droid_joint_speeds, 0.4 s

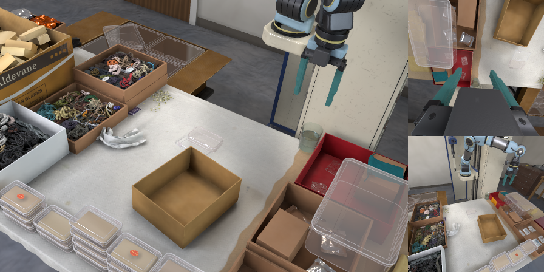R joints 11 42 61 82 -37 77 52, 680 120 358, 0 0 -100, 0 -100 0, 68. Torso joints 682. Camera 1541 293 896, -68 -36 -64, -52 85 8

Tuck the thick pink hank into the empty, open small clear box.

[0.57, -0.10, 0.07, 0.41, 0.00, -0.25, -0.28, 0.15, -0.001]
